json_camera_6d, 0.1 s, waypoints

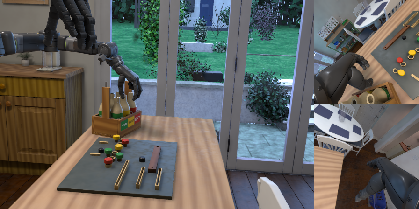R -171 -122 651, -4 97 22, 85 15 -51, 96, tips 15 -12 123, 21 106 124, 4 106 125, -13 107 122, -28 104 102. L -124 -34 1468, -3 97 23, -96 -10 27, 37, tips 14 -21 124, 24 -73 126, 7 -73 126, -10 -40 66, -21 -39 60. Base. Camera 494, 4 -97 -23
{"right": {"position": [-0.171, -0.122, 0.651], "rotation": [0.529, -0.169, 0.832, 0.848, 0.152, -0.508], "gripper": 0.096, "thumb": [0.015, -0.012, 0.123], "index": [0.021, 0.106, 0.124], "middle": [0.004, 0.106, 0.125], "ring": [-0.013, 0.107, 0.122], "little": [-0.028, 0.104, 0.102]}, "left": {"position": [-0.124, -0.034, 1.468], "rotation": [-0.284, 0.210, -0.935, -0.958, -0.098, 0.269], "gripper": 0.037, "thumb": [0.014, -0.021, 0.124], "index": [0.024, -0.073, 0.126], "middle": [0.007, -0.073, 0.126], "ring": [-0.010, -0.040, 0.066], "little": [-0.021, -0.039, 0.060]}, "base": [0.000, 0.000, 0.000]}

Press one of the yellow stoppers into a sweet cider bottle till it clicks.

{"right": {"position": [-0.171, -0.122, 0.651], "rotation": [0.528, -0.173, 0.832, 0.848, 0.155, -0.506], "gripper": 0.096, "thumb": [0.015, -0.012, 0.123], "index": [0.021, 0.106, 0.124], "middle": [0.004, 0.106, 0.125], "ring": [-0.013, 0.107, 0.122], "little": [-0.028, 0.104, 0.102]}, "left": {"position": [-0.146, -0.003, 1.427], "rotation": [-0.182, 0.219, -0.959, -0.983, -0.077, 0.169], "gripper": 0.038, "thumb": [0.015, -0.021, 0.124], "index": [0.024, -0.073, 0.126], "middle": [0.007, -0.073, 0.126], "ring": [-0.010, -0.040, 0.064], "little": [-0.022, -0.039, 0.059]}, "base": [0.000, 0.000, -0.001]}
